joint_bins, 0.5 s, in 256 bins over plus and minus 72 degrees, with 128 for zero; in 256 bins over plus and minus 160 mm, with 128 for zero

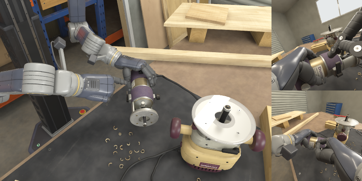R joints 24 33 -34 89 65 -84 -4, 483 -27 186, -32 51 -80, 78 62 8, 0, tips 33 78 94, 29 106 124, 6 41 64, -9 37 59, -22 38 54. L joints -71 8 44 99 -57 -54 74, 547 88 136, 60 -6 -80, -71 -51 -49, 53, tips 17 -3 125, 20 -74 125, 3 -69 126, -12 -69 121, -27 -86 109. Torso joints 644. Camera 874 -351 667, -45 55 -70, 76 65 1

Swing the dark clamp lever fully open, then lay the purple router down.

128 128 128 129 128 128 128 0 128 128 128 128 128 128 128 128 128 128 128 128 128 128 128 128 129 128 128 128 128 128 101 128 128 128 128 128 128 128 128 128 128 128 128 128 128 128 128
